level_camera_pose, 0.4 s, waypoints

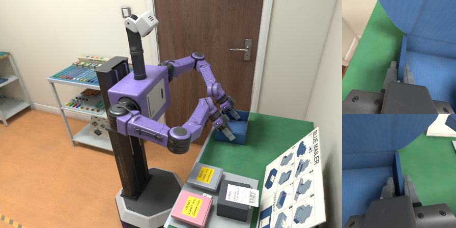R 258 816 1002, 61 69 -39, -32 -24 -92, 23. L 330 829 1199, 63 74 -23, -34 0 -94, 13. Base. Camera 1641, -4 55 84, 100 7 0
R565704500561569461468476408023 L583707550563574477466500406013 B500500500

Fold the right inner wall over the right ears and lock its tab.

R565705500560569460467475409017 L583708550563574477466499406007
